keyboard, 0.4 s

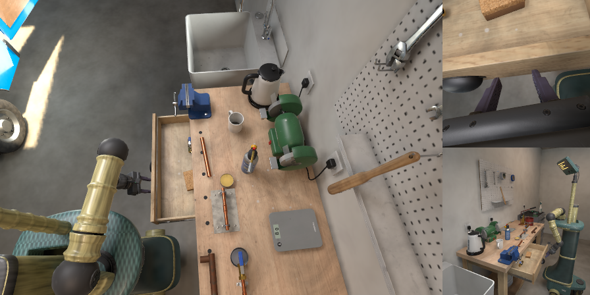R -367 1232 331, 58 81 10, 18 0 -98, 55. Camera 1293, 2 91 41, 100 -2 0

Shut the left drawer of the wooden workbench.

> d71 f5 w9 i1 e2 l7
